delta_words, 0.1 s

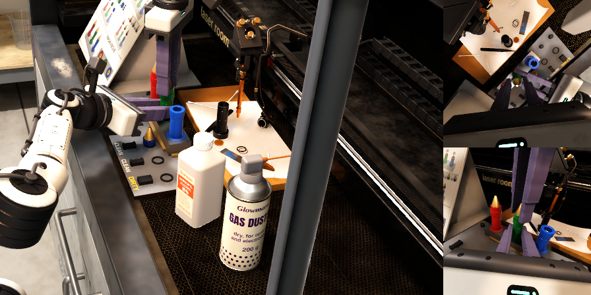R -53 670 1093, 68 32 66, 70 0 -72, 23. L -55 613 1092, 0 100 0, -30 0 -95, 33. Base. Camera 726, 5 57 82, 100 -8 0

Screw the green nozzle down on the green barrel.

R right 0 tipaway 0 close 13 L right 0 ccw 2 open 6
